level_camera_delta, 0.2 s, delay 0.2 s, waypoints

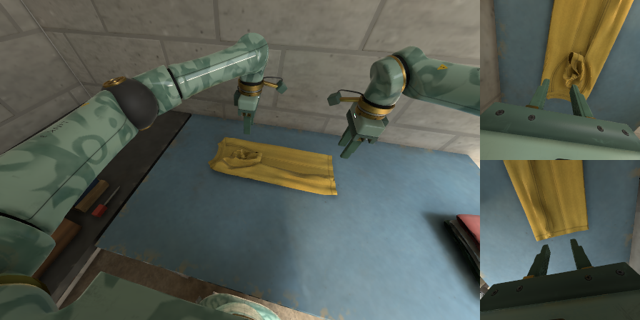R 305 348 347, -1 100 0, 26 0 97, 41. L 29 349 453, 0 100 1, -23 1 -97, 41. Base. Camera 1298, 0 76 65, 100 0 0

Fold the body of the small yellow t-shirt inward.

R500500500499500500500 L497517485500500500497 B500500500
